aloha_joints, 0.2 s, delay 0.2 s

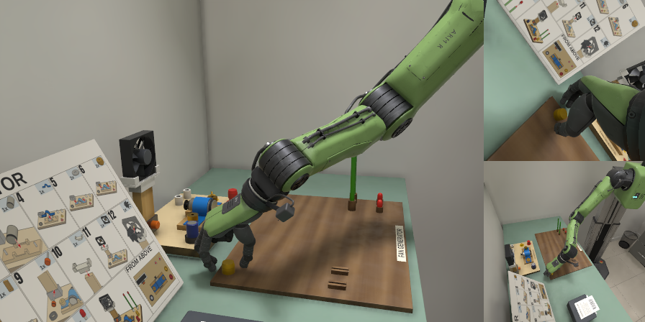R joints 7 38 75 -70 50, 434 -547 31, -20 -14 -97, 56 -83 0, 41, tips 15 19 124, 24 75 125, 6 75 125, -10 40 66. Torso joints 845. Base. Camera 1007 -65 428, -76 -59 -27, -60 80 -3
[0.117, 0.658, 1.301, -1.219, 0.881, 0.43, 0.015, 0.019, 0.124, 0.024, 0.075, 0.125, 0.006, 0.075, 0.125, -0.010, 0.040, 0.066, 0.845, 0.000, 0.000, 0.000]

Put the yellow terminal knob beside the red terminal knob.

[0.119, 0.653, 1.282, -1.199, 0.879, 0.42, 0.015, 0.021, 0.124, 0.024, 0.073, 0.125, 0.006, 0.074, 0.125, -0.010, 0.041, 0.065, 0.845, 0.000, 0.000, 0.000]
